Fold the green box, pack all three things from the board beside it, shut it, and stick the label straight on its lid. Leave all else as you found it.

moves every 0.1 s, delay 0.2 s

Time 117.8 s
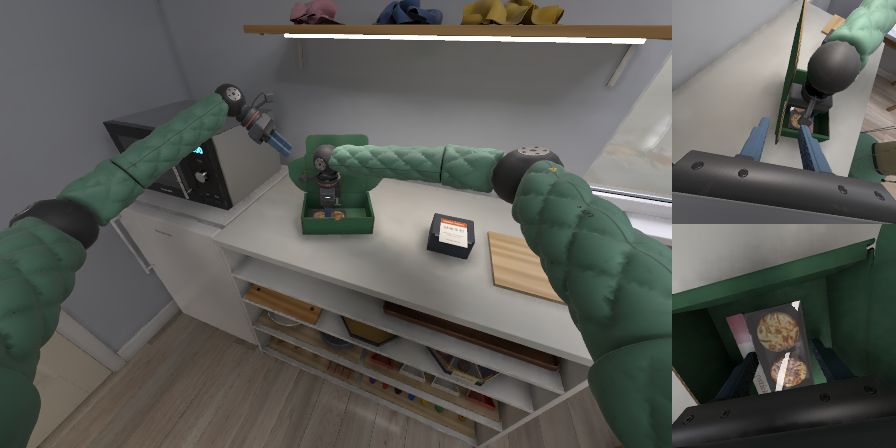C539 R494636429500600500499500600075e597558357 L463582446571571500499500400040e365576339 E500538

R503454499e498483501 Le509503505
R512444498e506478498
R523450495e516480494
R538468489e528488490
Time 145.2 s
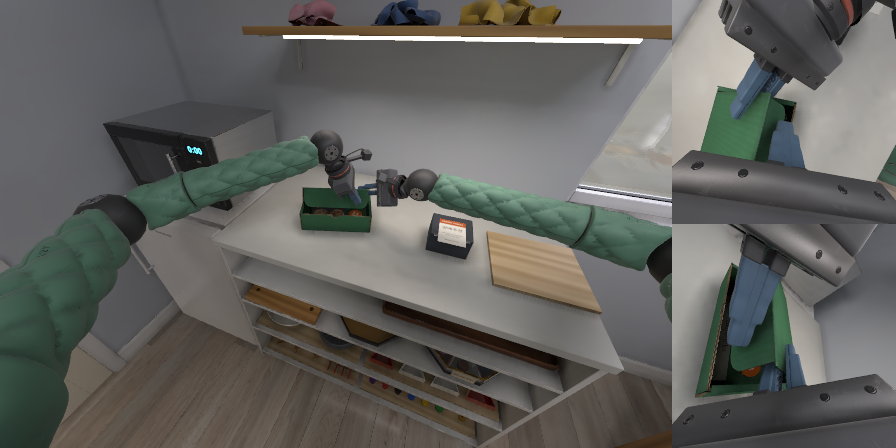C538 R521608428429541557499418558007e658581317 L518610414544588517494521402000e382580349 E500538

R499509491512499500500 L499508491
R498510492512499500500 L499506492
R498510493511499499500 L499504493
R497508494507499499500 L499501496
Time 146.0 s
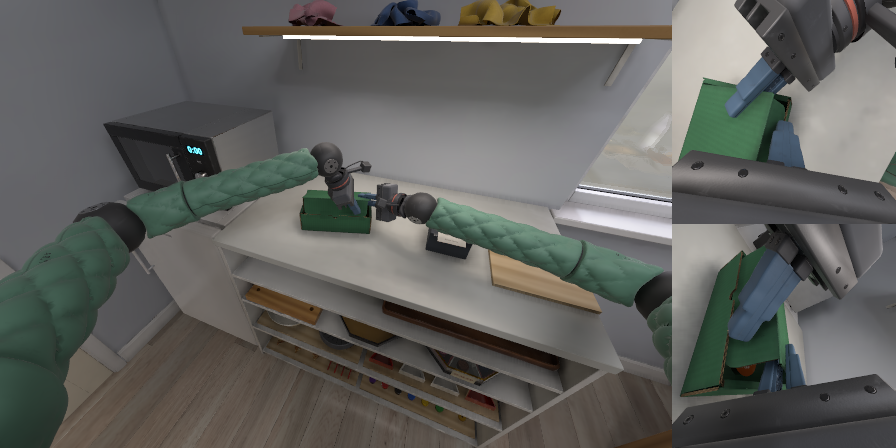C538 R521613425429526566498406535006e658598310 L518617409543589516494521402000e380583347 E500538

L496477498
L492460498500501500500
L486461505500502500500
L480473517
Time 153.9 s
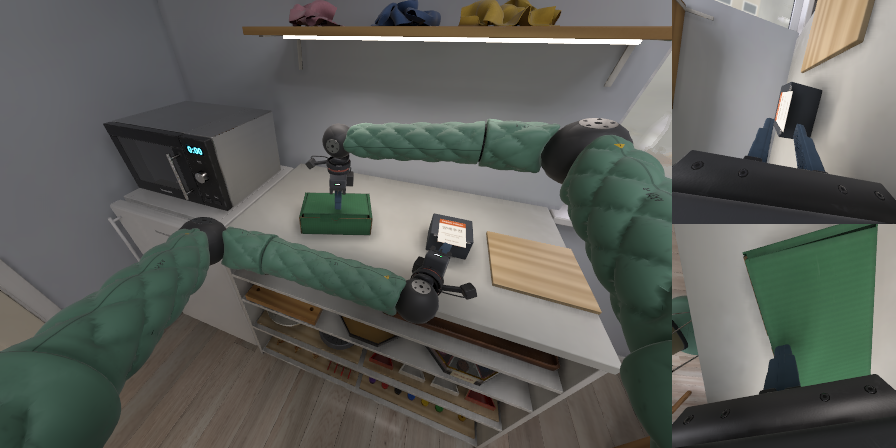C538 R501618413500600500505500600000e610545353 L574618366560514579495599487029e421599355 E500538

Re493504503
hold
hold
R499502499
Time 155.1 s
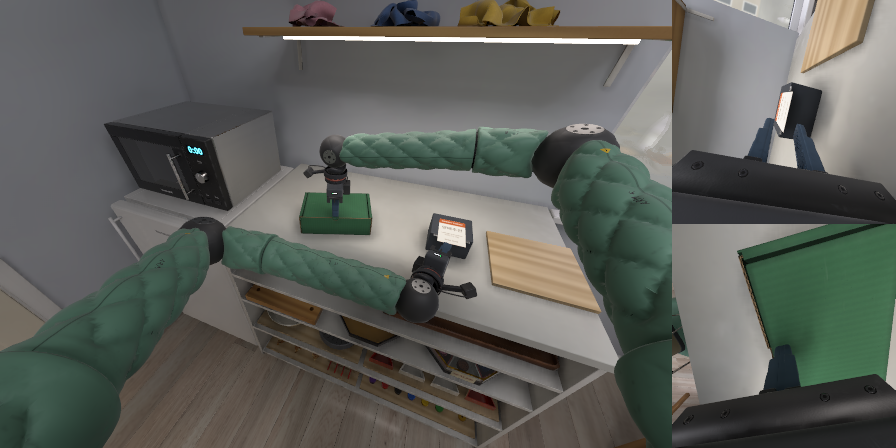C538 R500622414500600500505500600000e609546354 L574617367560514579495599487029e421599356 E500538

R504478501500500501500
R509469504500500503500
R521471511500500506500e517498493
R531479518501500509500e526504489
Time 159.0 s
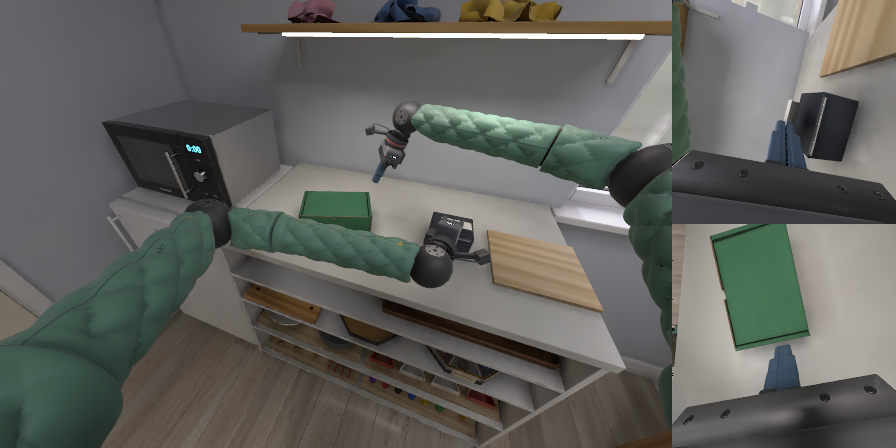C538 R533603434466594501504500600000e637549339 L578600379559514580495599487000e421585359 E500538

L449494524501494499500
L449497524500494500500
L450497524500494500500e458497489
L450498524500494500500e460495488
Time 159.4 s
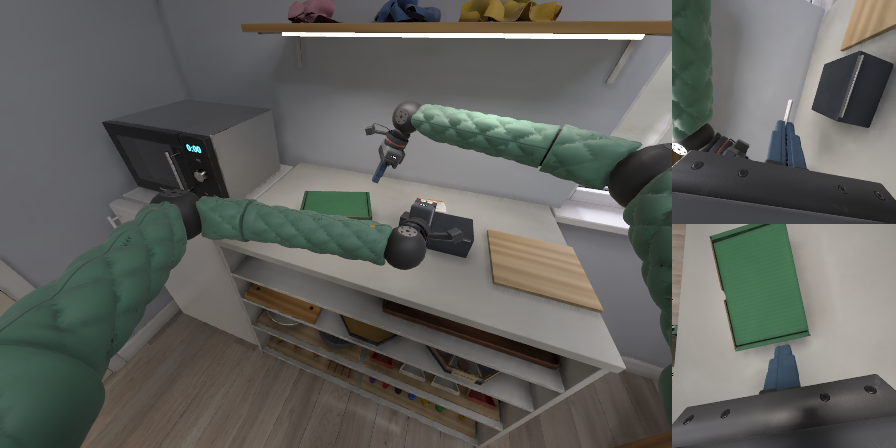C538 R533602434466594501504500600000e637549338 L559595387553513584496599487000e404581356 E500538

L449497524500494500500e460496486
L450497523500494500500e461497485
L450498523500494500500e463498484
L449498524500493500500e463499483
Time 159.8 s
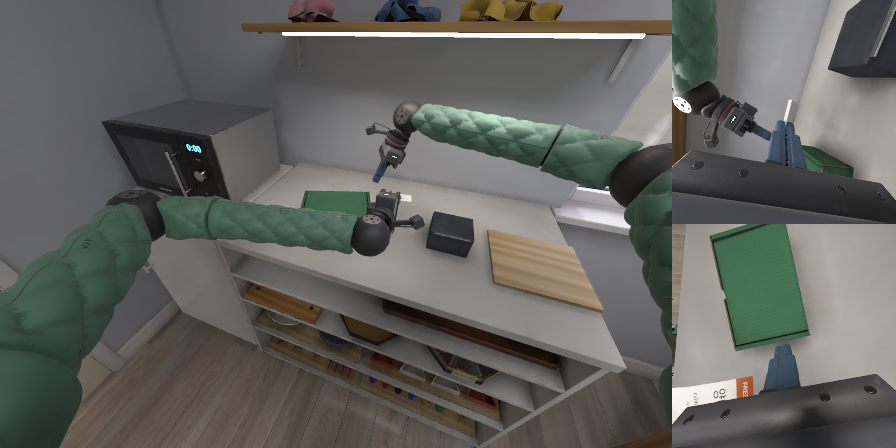C538 R534602434466594501504500600000e638549338 L537595399544514589497599486000e387579351 E500538

L450498524500494500500e466497483
L448498525501494500500e467496482
L450502523501493500500e469500482
L454509521500494500500e473505482
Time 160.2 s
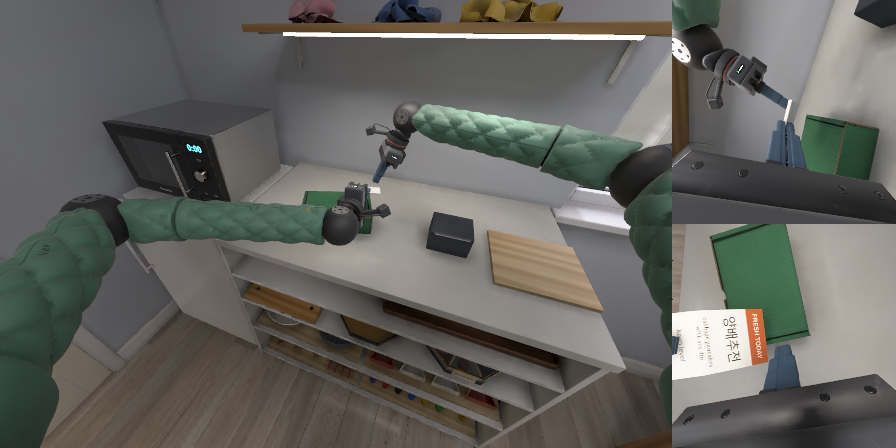C538 R534602434466594501504500600000e638550338 L518594409537514592498599486000e371576344 E500538

L465522515500496500500e482513485
L480530508500498500500e493518491
L492524503
hold
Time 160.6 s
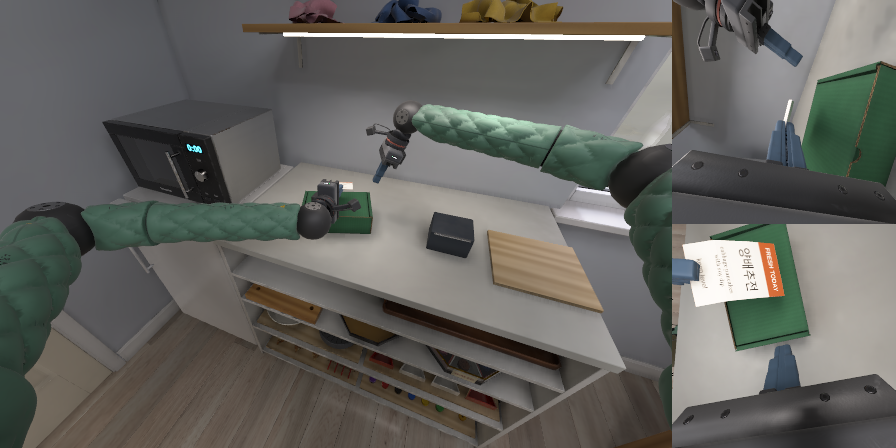C538 R534603434466594501504500600000e638550338 L502601416531513594499599486000e363580337 E500538

hold
hold
hold
hold
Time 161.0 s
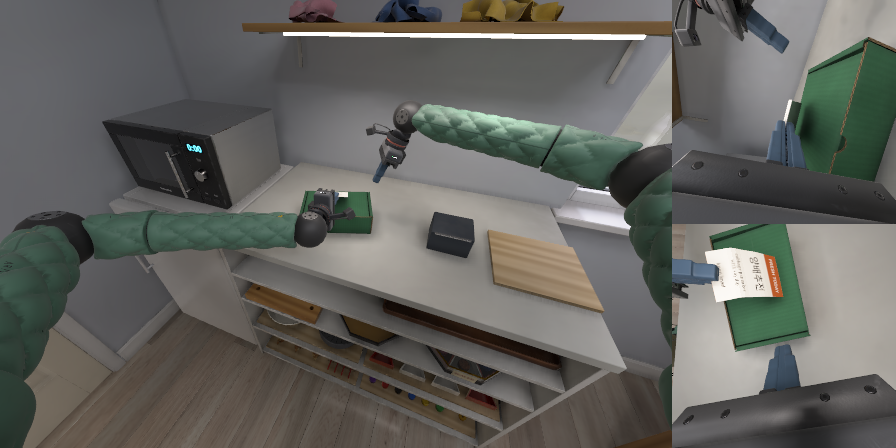C538 R534602434466594501504500600000e638549338 L501605417530513594499599486000e362581337 E500538

L500502504
R496499499500500499500 L500506508
R480503502500500493500 L500510505
R461506504500500486500 L499513498
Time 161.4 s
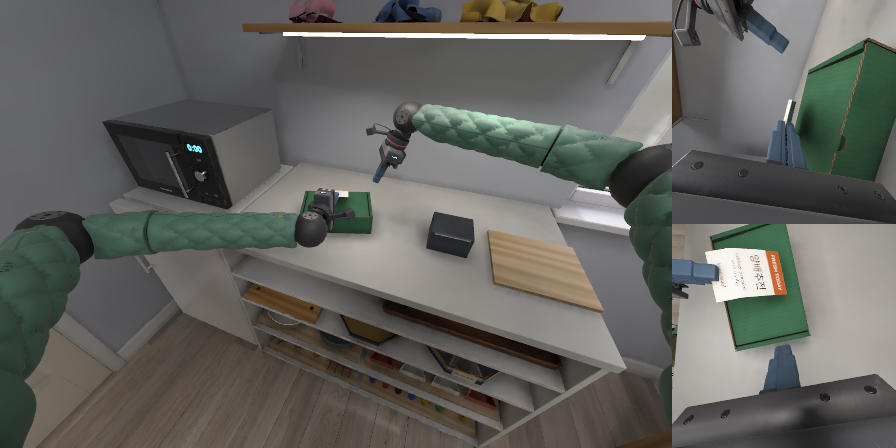C538 R534602434466594501505500600000e638549339 L501606418530513594499599486000e363582337 E500538

R449508505500500482500e434486536 L498515494
R447509505499500482500e429487534 L498514493
R453512504500500484500e432493529 L499511494
R458519503500500487500e437503524 L501509495
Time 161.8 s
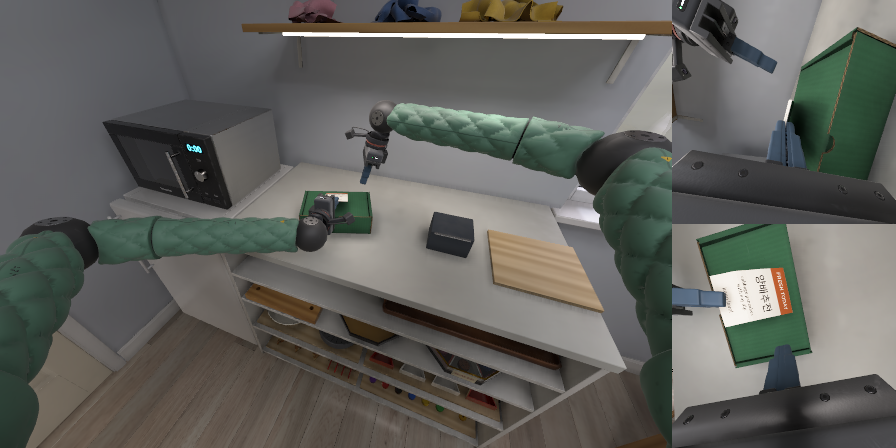C538 R518606436485599501505500600000e617543350 L501612418530513594499599486000e363586336 E500538

R471524501500500492500e453512517 L502506497
R483525500e471515510 L502501499
R493522499
R498515499 L502497499500500500510
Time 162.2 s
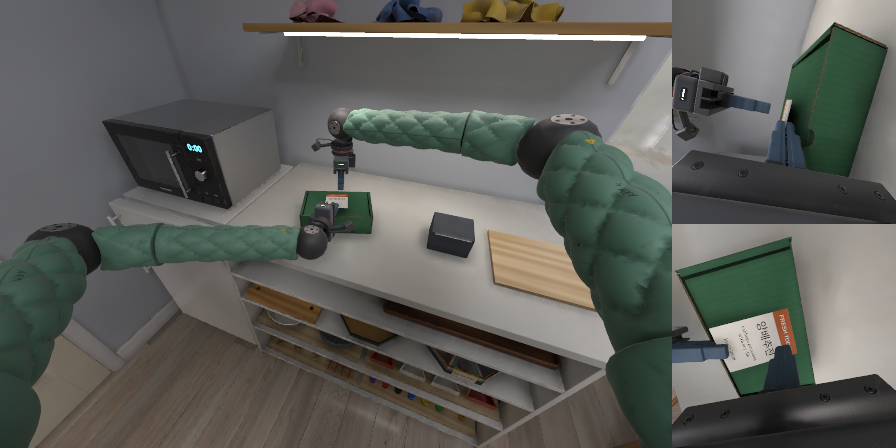C538 R504615438501600500505500600000e600544357 L501616417530513594500599486000e364588335 E500538

R500507499 L501496499500500500508
R500502499 L500496499500500500512
L500496499
L500496496
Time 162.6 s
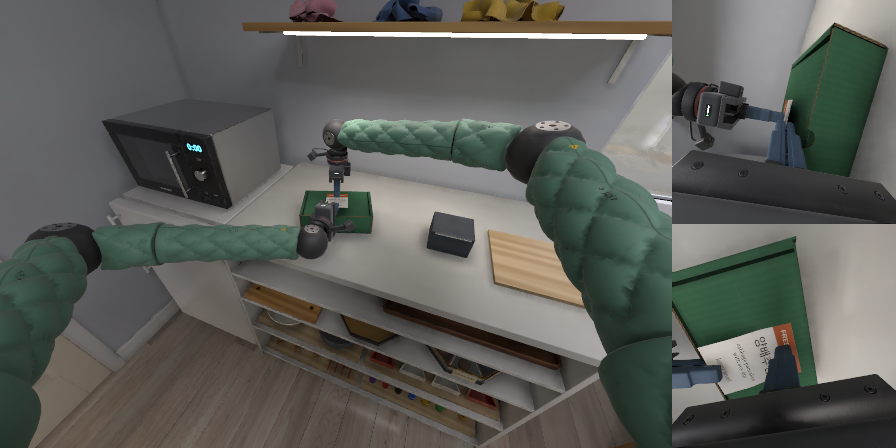C538 R502620438500600500505500600000e599546357 L501615417530513594499599486010e364588336 E500538

L500496484e499500499
R500500499 L498496471500500500514e495500496
R500495498 L488493464e485499489
R500489494 L476489465500500500514e475497481
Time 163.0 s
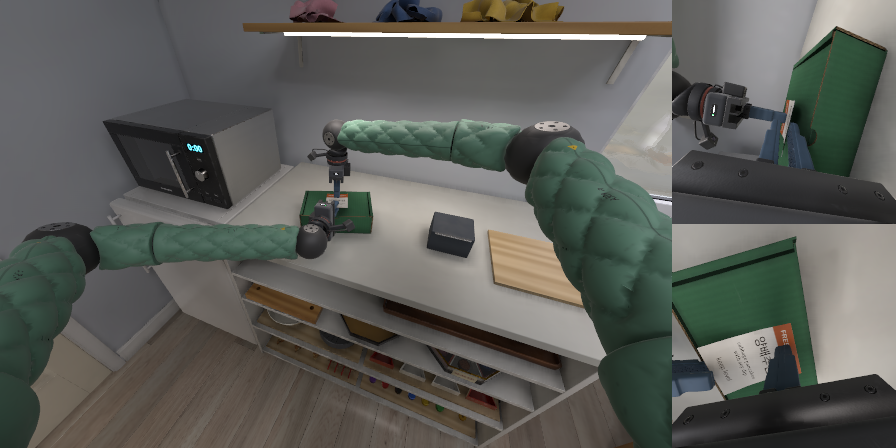C538 R502620438500600500505500600000e599546357 L501614413530513594500599486022e362587335 E500538

R499488480 L465482474e468489476
R499493467 L460478484501500500513e464483473
R501505473 L458477493
R502513487 L458477499500500501513
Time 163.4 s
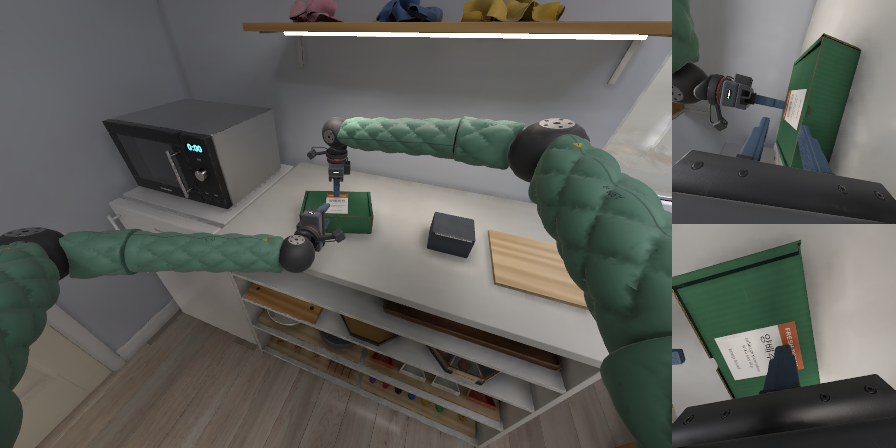C538 R501617433500600500504500600000e603544355 L490609401530513594500599486050e349583325 E500538

R501512497 L456476503
R501503500 L457477502500500500513e469478468
R501494499 L457477501
R501488495 L461478501
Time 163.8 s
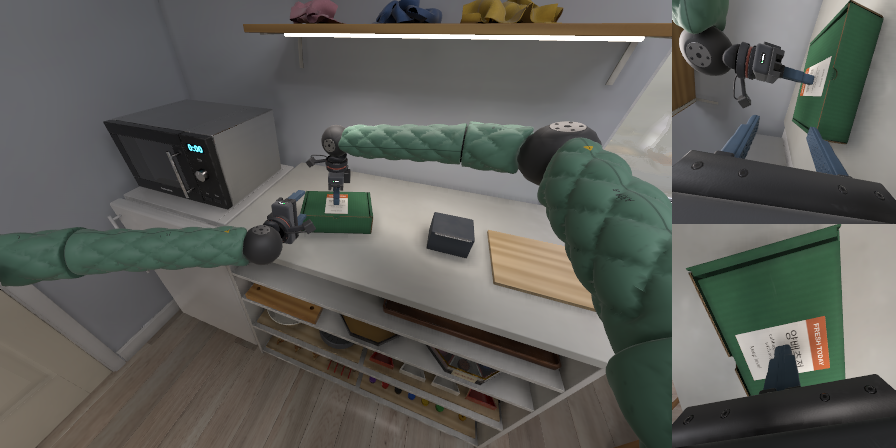C538 R501620428500600500504500600000e604546356 L472600401530513594499599486076e334574311 E500538

R500487480 L475484500
R500494467e508497497 L491492499
R501506473
R501513487
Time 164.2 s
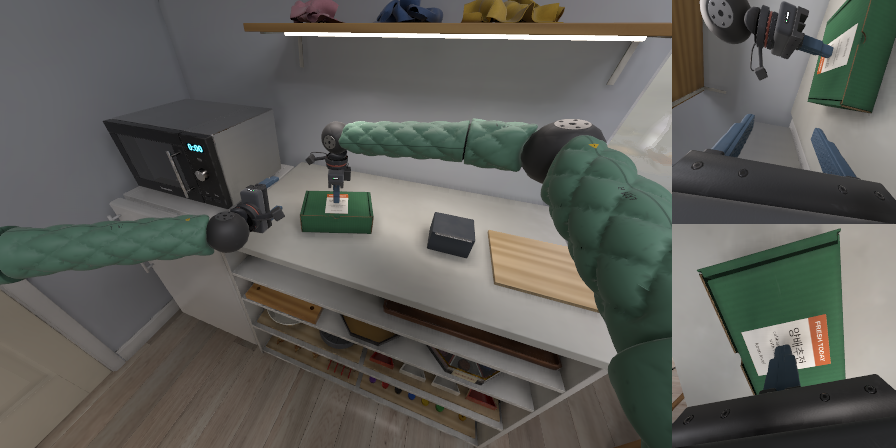C538 R502617423500600500505500600000e609543354 L458593402530513594500599486080e327569301 E500538

R501511497
R501501499
R504480498
R510460497500500500520
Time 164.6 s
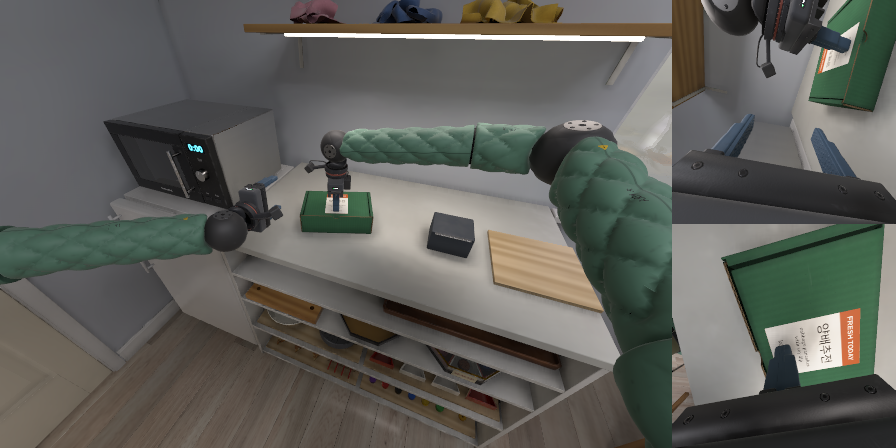C538 R501621418500600500505500600000e609545354 L458593402530513594499599486080e327569302 E500538

R524453493e517480491
R537462488500500501540e528484486
R548472486e536491482
R550479485500500500533e536496481
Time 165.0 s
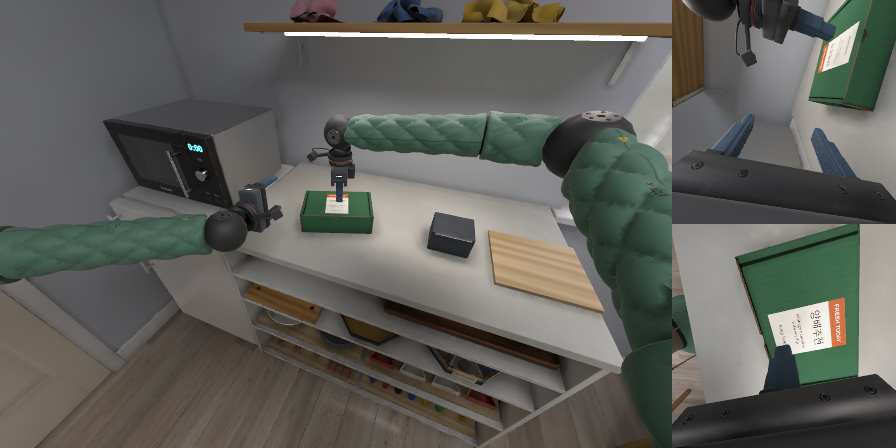C538 R508607416500600500505500600016e619537349 L458593402530513594500599486080e327569301 E500538

R551481486e537497479
R549481486500500500520e535497478
R551481485e535496476
R548482485
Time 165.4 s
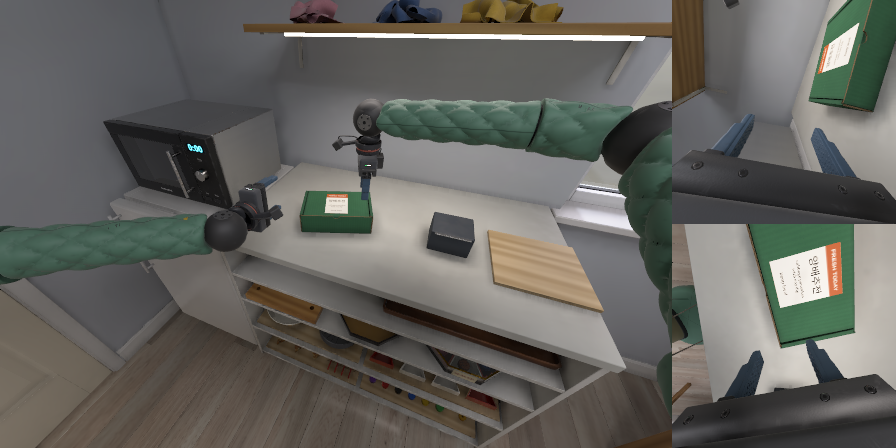C538 R527599411500600501505499600070e635534339 L458593402530513594499599486080e326569302 E500538

R531488490
R513495496
hold
hold
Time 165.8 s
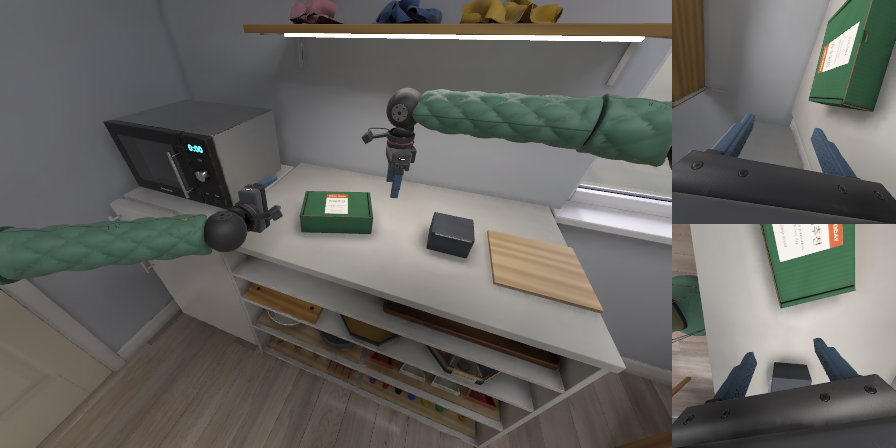C538 R543593406499600501505499600080e645533331 L458593402530513594499599486080e326569302 E500538

hold
hold
R502498498 L502497497
R503498498 L503498497
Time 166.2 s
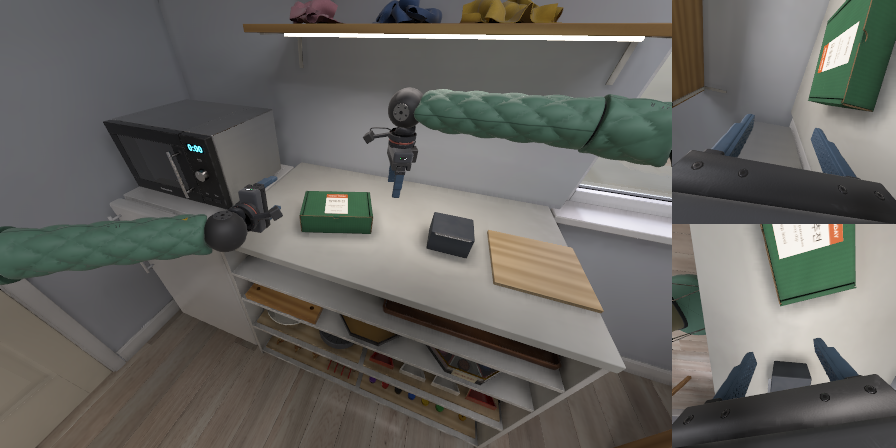C538 R543593406500600500505500600080e646533331 L458594402530513594499599486080e326569301 E500538

hold
hold
R501499499
hold
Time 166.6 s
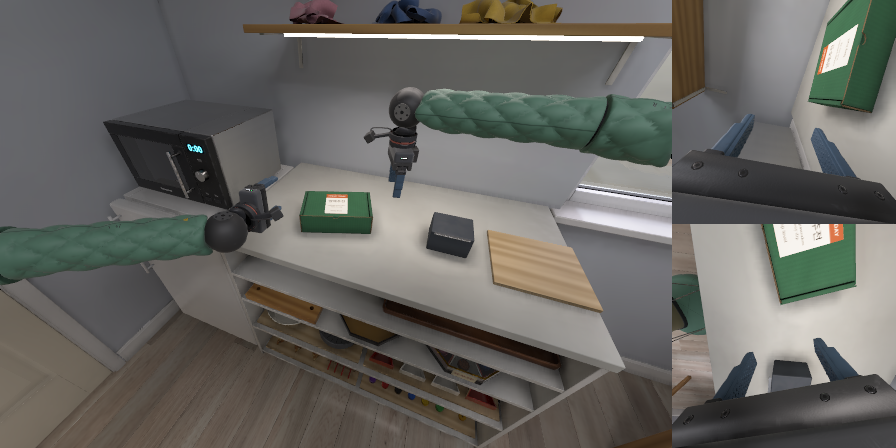C538 R543593406500600500505500600080e646533331 L458593402530513594499599486080e326569302 E500538

hold
hold
L501498499
hold
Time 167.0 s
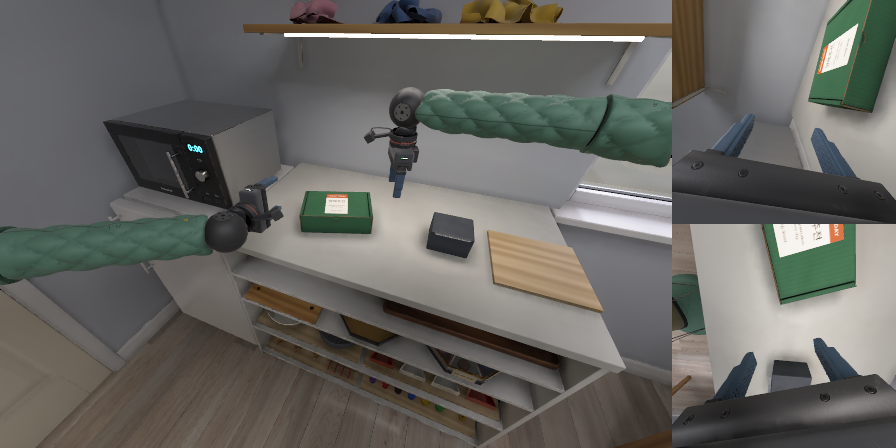C538 R543593406500600500505500600080e646533331 L458593402530513594499599486080e326569302 E500538

hold
hold
hold
hold
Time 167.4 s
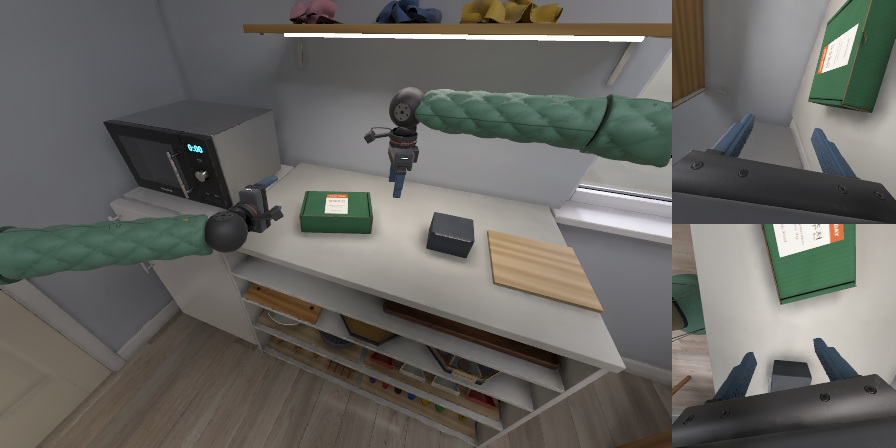C538 R543593406500600500505500600080e646533331 L458593402530513594499599486080e326569302 E500538

done
